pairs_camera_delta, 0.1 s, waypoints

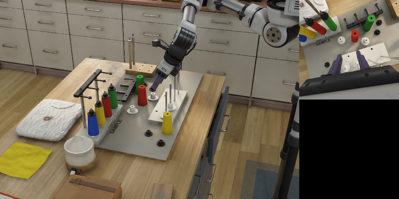R 30 -63 1542, -40 67 63, 41 -48 78, 44. Base. Camera 897, -1 -85 -52

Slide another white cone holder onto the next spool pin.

position x=-68 y=+12 z=+10 rotation rx=+0.1 ry=+9.4 rz=+5.5 | base forward=+0 left=+0 turn_left=+0.1
